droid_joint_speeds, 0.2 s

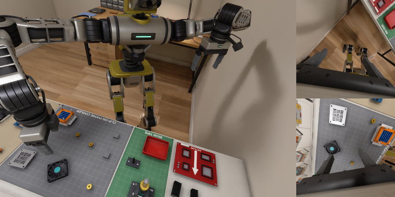R joints 114 70 -119 95 -83 83 118, 433 -405 105, 0 0 -100, -100 9 0, 76. L joints 130 62 -101 124 -61 100 -117, 318 231 260, 0 0 -100, -1 -100 0, 110. Torso joints 381. Base. Camera 741 -228 571, -64 31 -70, 32 94 13

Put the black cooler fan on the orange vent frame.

[-0.48, -0.68, 0.21, -1.04, 0.21, -0.15, -1.03, 0.31, -0.01, 0.01, -0.01, 0.02, -0.02, -0.02, 0.00, 0.00, 0.008, 0.000, 0.000, 0.00]
